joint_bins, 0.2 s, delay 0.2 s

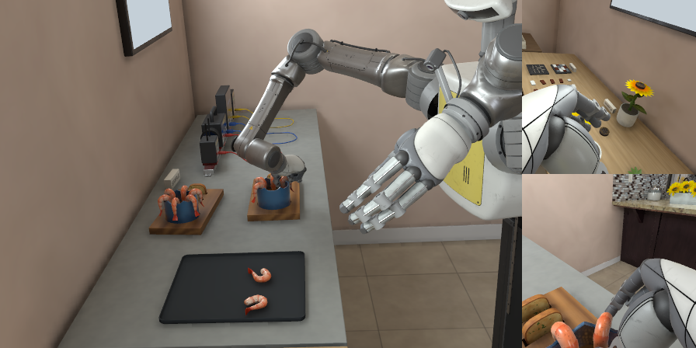R joints 88 73 -126 97 -94 95 30, 416 -549 88, 7 -56 -82, -95 -29 12, 25, tips 14 21 134, 16 76 135, 7 48 73, -11 45 65. L joints 89 128 -65 133 -100 59 -63, 461 414 447, 65 -39 -65, -49 -87 3, 104, tips 9 10 133, 25 -112 135, 6 -113 135, -11 -113 131. Torso joints 714. Camera 675 1113 756, -10 -93 -36, -99 13 -7

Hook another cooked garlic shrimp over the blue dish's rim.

128 128 128 128 128 128 128 64 128 127 127 128 130 128 128 128 128 128 128 128 128 128 128 128 128 128 128 255 128 128 128 128 128 128 128 128 128 128 128 128 128
